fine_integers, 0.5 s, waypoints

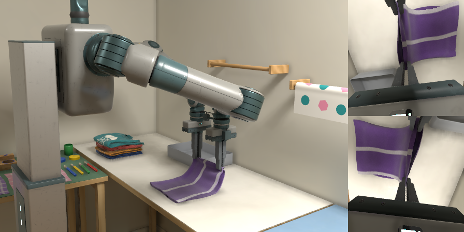R 586 -141 103, 0 0 -100, 100 0 0, 5. L 589 25 103, 1 0 -100, -100 0 -1, 10. Base. Camera -433 -1321 631, 54 82 -20, 83 -55 1
58578,-14122,10323,22191,22214,38,514,58888,2494,10315,-22161,22191,-99,1040,0,0,0

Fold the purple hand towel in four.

54835,-14129,11857,21693,21719,1017,406,55129,2539,11916,-21690,21685,-1110,570,1,-3,-4
